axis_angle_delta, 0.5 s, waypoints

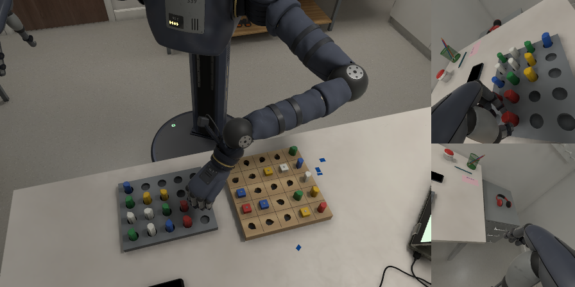R 475 -294 1062, 0 0 -100, 100 0 0, 96, tips 15 -12 123, 21 106 124, 4 106 125, -13 107 122, -28 104 102. L 566 197 787, 0 -1 -100, -87 49 -1, 6, tips 15 -31 124, 15 -61 126, 6 -43 74, -10 -40 66, -21 -39 60. Camera 944 346 1526, -60 -18 -78, -30 96 1

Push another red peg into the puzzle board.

right position: 0.0 0.0 0.0
left position: -0.3 0.4 3.3; rotation: -0.01 0.00 1.00 7.0; gripper: 0.0; thumb: 0.2 -1.5 -0.4; index: 0.2 1.3 -0.4; middle: 0.0 0.0 -0.4; ring: 0.0 0.0 -0.4; little: 0.1 0.0 -0.3
